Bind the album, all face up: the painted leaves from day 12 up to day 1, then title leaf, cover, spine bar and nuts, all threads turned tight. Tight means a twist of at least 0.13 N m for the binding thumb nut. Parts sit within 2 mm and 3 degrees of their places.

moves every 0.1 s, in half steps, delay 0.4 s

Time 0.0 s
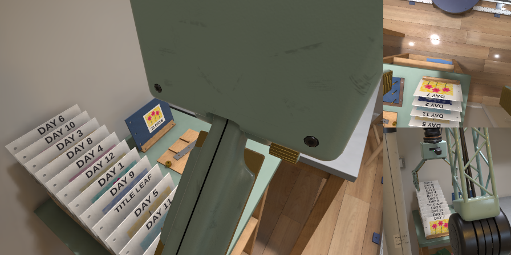C541 R512556278500600500443500418176e584392230

hold
B500498500
B500493501
B500485503
B500477505
B500469506
B500463507
B499457509
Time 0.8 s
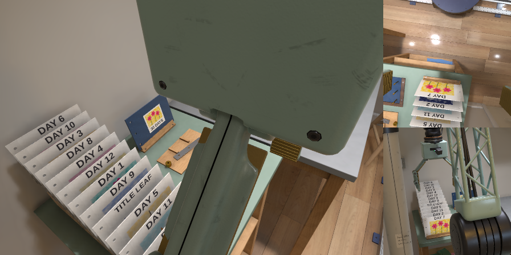C541 R512556280500600500443500418176e585392231

B499452510
B499446510
B498441511
B497438512
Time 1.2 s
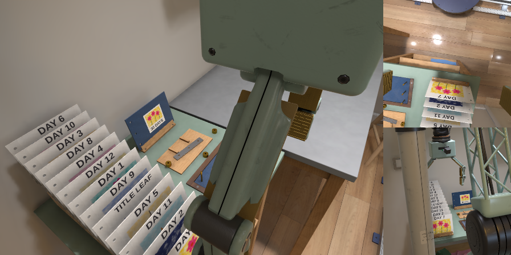C541 R519556289500600500445500417176e591392240

B497436513
B496434513
B495432513
B495432513
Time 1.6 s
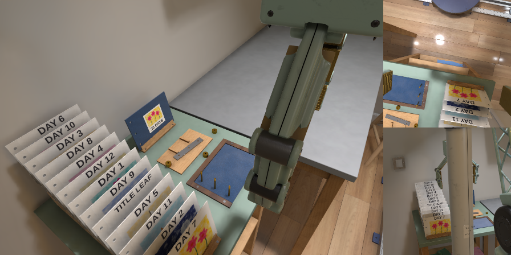C541 R530556304500600500447500415176e603392257

B494433514
B493435513
B493437513
B493440512
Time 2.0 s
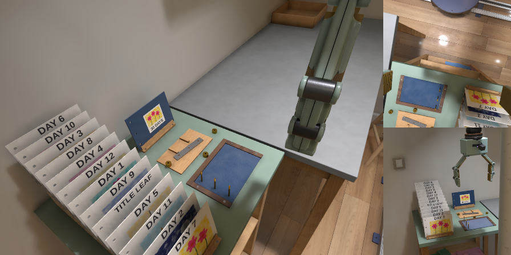C541 R544556323500600500451500413176e618392279

B493443511
B493448510
B493454509
B494460508
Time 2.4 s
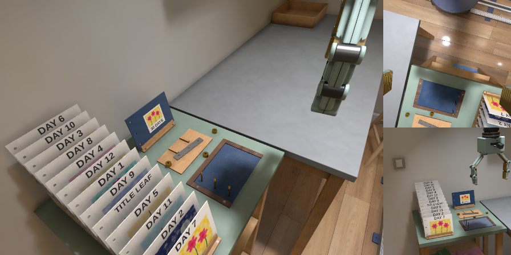C541 R557556341500600500454500411176e634392300

B495466507
B495473506
B496480504
B498487502
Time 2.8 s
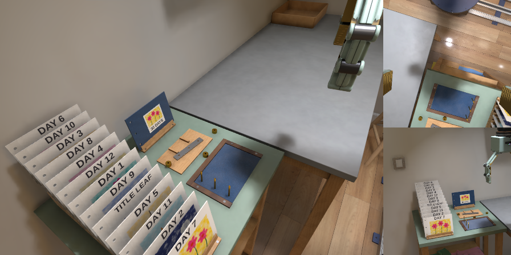C541 R568556355500600500457500410176e646392317

hold
hold
hold
hold
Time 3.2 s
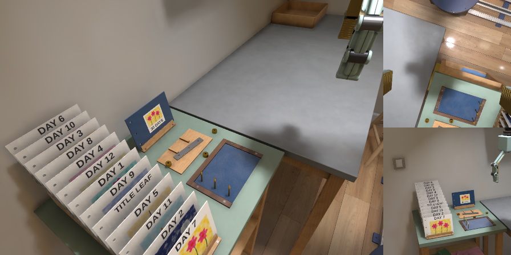C541 R574556362500600500458500409176e653392327

hold
hold
R471514500489512495500
R441526501477526491500
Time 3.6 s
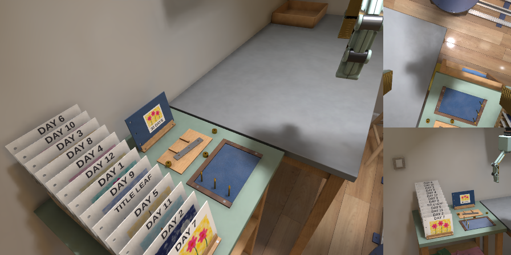C541 R574556362500600500458500409176e654392328

R419540505469532486500
R418538502466534486500
R414540502466536489460
R413542503465536488460
R412538501464536490460
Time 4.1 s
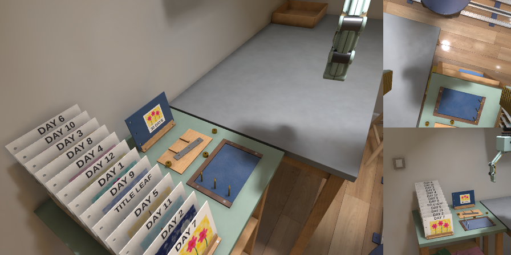C541 R568559362503600493450495414176e645396332

R407542502464538490460
R410542501464540490460
R407542502461542490460
R405544505461542490460
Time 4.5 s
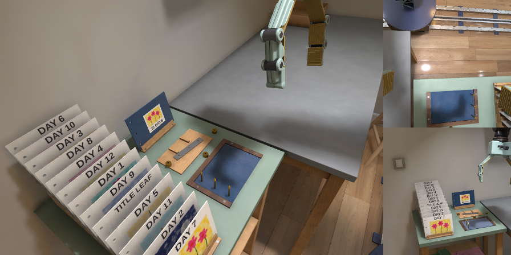C541 R550567363509594468428484432167e622411348

R403544504461544490460
R397546502458546491460
R394548503456548489460
R391550503455550488460
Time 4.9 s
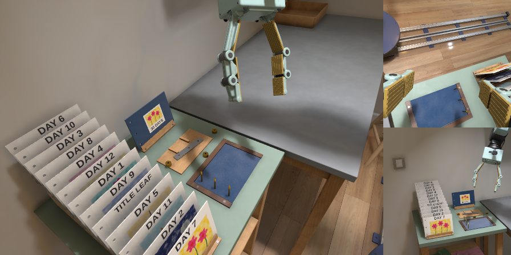C541 R530576363506582443410479461110e603431365

R388548504455552488461
R387548505455554488500
R388548504455554488500
R390548505456552489500
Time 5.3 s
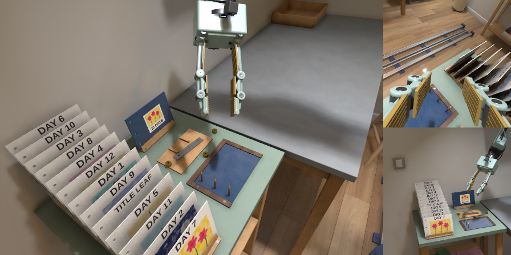C541 R509585364494563423401485495052e589455380

R394546503459550489500
R409536491467542492500
R429524480476534496500
R454512478488522499500
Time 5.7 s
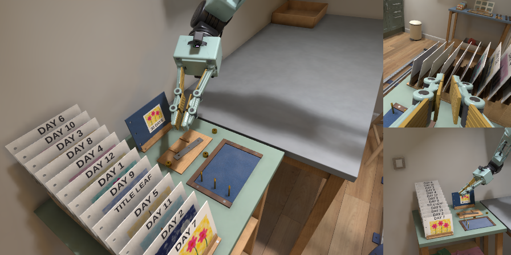C541 R485596364472540412405502531013e579480390

R477504484496512502500
R491500492
R498500496
hold
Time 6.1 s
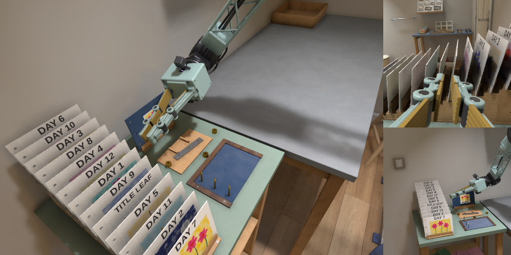C541 R465604362452522415417521552013e572497391

hold
R484498477
R472496456
R468498451
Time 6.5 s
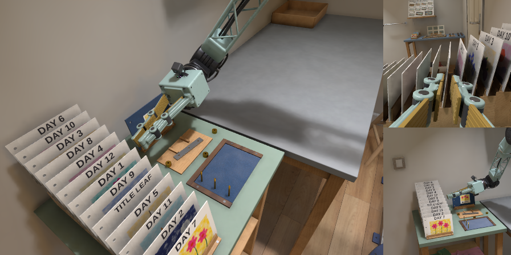C541 R462604360448520417420521556013e571497389

R475498466
R486500481
hold
R502500501500502500500
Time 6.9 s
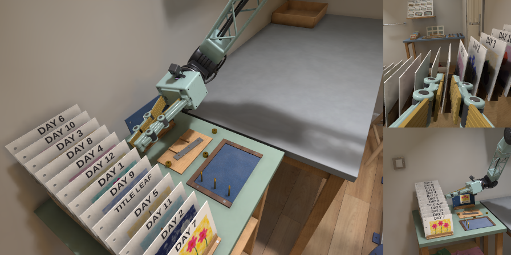C541 R459604355448520417419521556013e569497386

R501500503500502500487
hold
hold
hold
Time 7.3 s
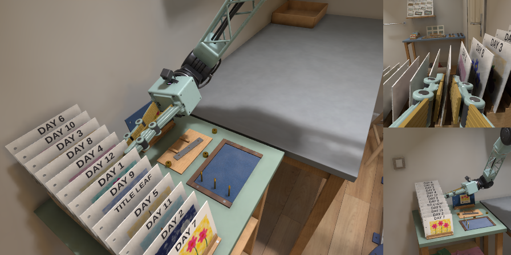C541 R456604350448520417420521556013e567497383

hold
hold
hold
hold
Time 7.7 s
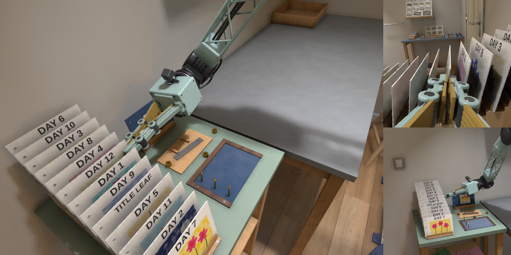C541 R456604351447520418420521556001e567497383

R505488513
R516478530
R534470560
R550472583
R562474601
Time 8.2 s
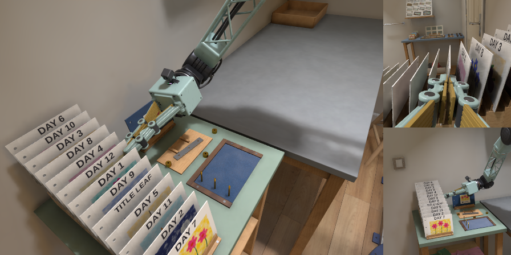C541 R456603351447520417420521556001e567497383

R569476608
R572478607498498499500
R572484600496498495500
R570498575490498483500
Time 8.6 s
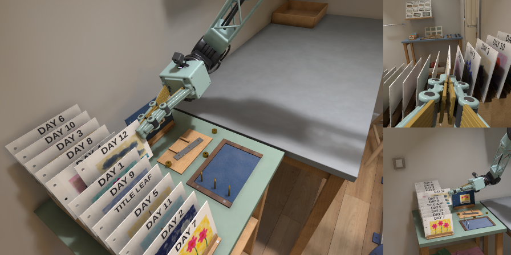C541 R464597365447521418420521557001e573492389

R572512547482498470500
R571530517474500460500
R572540498468500451500
R570546490466500447500
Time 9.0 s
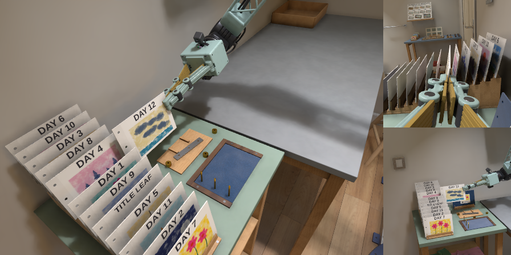C541 R482593388448521417422527556001e587489406

R571546488467498446500
R573544489467498446500
R573546489467498446500
R571546488467500446500
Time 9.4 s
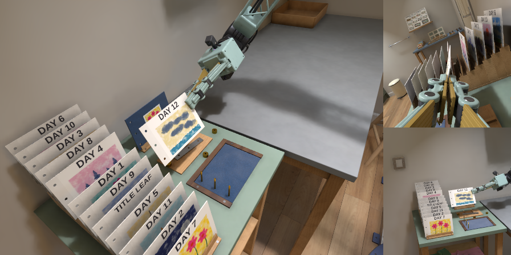C541 R495600390451519415436558550001e590491411

R570546487467498446500
R568546489469498450500
R559548492472498456500
R542546492478498468500
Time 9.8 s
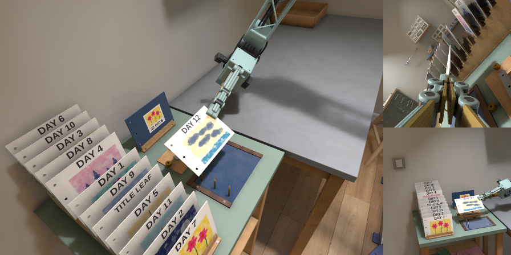C541 R510609388457515411466588532001e593497416

R526546494488498479500
R512536496
R504524498
R500510500
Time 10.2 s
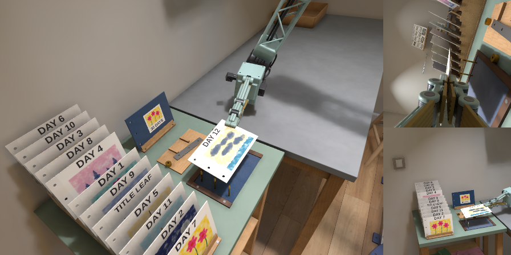C541 R524619386460509409499599511001e595505422

hold
hold
hold
R500506500498500499500
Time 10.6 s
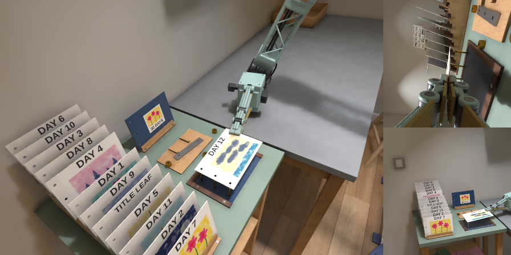C541 R526625385462508408505600507001e594513424

R498510499
R498512499
R500510500
R500512500500502500500
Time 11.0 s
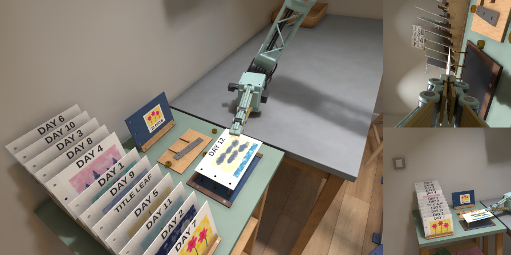C541 R526625385462509408505600508001e595512424

R500514500503502499500
R500518500505500496500
R498522499509500494500
R497522498512500493500
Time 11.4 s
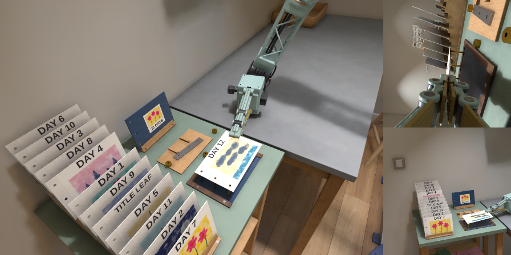C541 R526628385462508408505600507001e594515424

R499518497512500493500
hold
R500502500
R500500500501500498500
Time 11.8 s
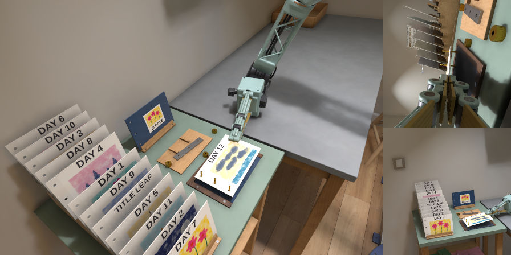C541 R526633385462514409508599511001e594515424

hold
R500500500500500500510
hold
hold
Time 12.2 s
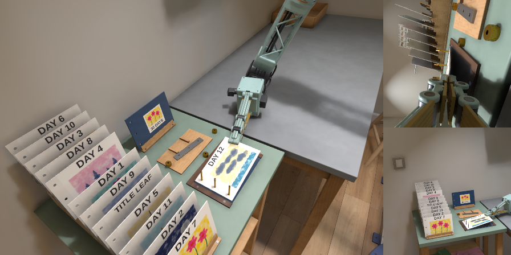C541 R526634385462518409510598515001e594513423

hold
hold
hold
R506500509
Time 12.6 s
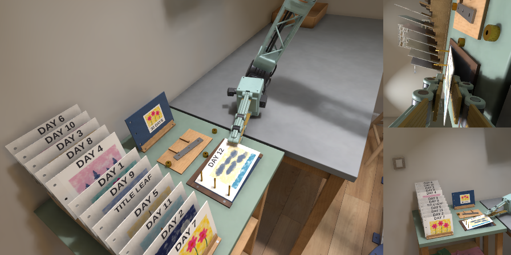C541 R526634385462518409510598515016e594513423

R515496520
R521480526504500508500
R519462525509498518497
R503448499519496532500
R483446469526494544500
R463458434528492551500
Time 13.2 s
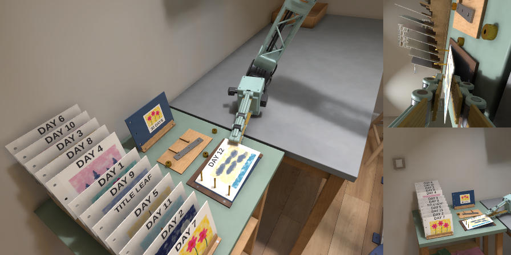C541 R528633388462518409510598515016e596512425

R450474417529492554500
R442482407529492556500
R444484406529494556500
R444486406530494555500
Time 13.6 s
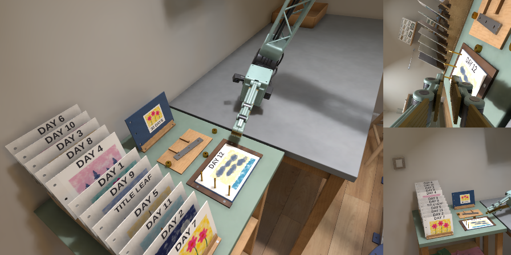C541 R528624387459520411487595527013e598501423

R441484406530496555500
R442484407529496554500
R444486408527496552500
R449488419522496542500
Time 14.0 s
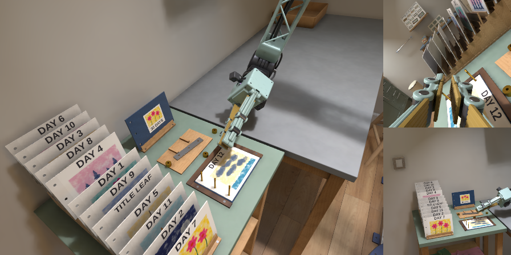C541 R516619368455522414449574545013e589492410

R455490431514498529500
R467496453507500515500
R480500472
R492500490
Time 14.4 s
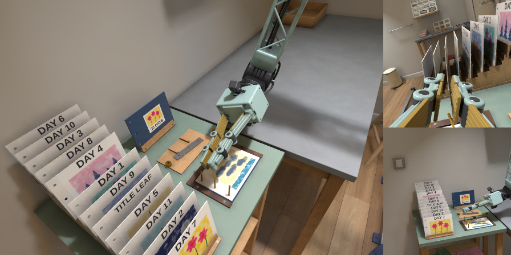C541 R504616348449521416425536555013e579487395

R497500498
R499500502499500502500
hold
R500500500
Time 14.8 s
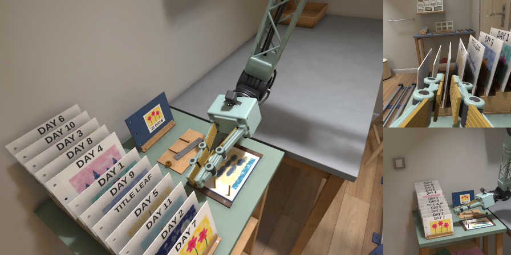C541 R496615336448521417420521556013e574486386

hold
hold
R485500480
R471500458
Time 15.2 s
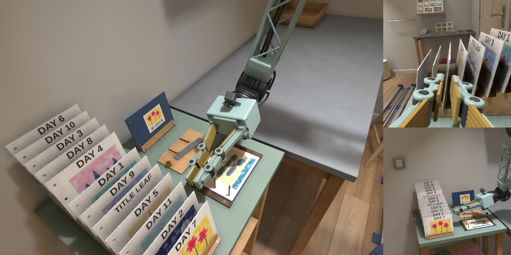C541 R496615336448520417420521556013e573486386

R467502453
R476500464
R488500482
hold
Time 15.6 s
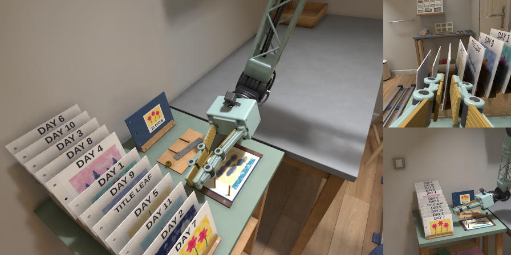C541 R495614335448520417420521556013e573486385

hold
R500500500500502500487
hold
hold
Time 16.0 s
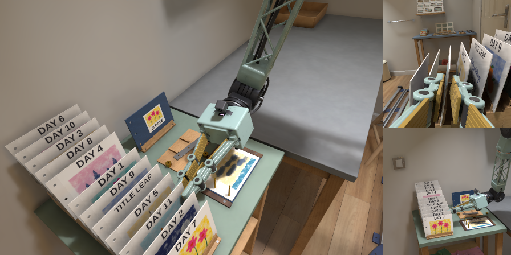C541 R490615327448520417420521556013e569487378

hold
hold
hold
hold
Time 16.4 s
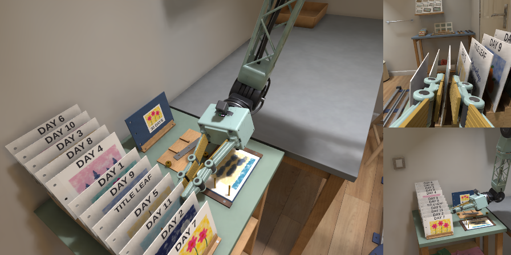C541 R490615327447520418420521556002e569486378

hold
R505488513
R516476530
R534470560
R550472583500498500500
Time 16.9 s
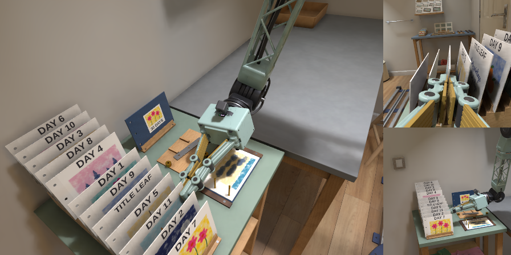C541 R490615327447520417420521556001e569486378

R562472601
R567476607
R569478608498498499500
R567482604495498494500
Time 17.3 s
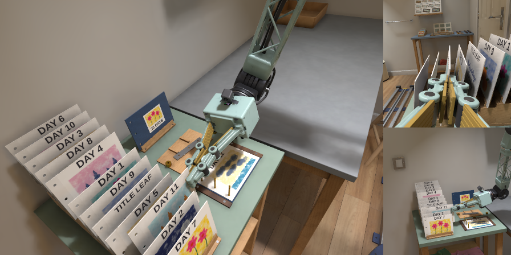C541 R495610336446520418421521557001e573482382

R557490587490498483500
R543502568482500473500
R529514546474500460500
R520522535468502451500
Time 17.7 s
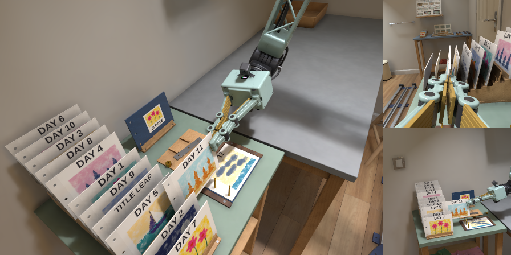C541 R511604361447520418421523557001e590478402

R515528527467502449500
R515528527467502449500
R518528527467504449500
R518526527466504447500
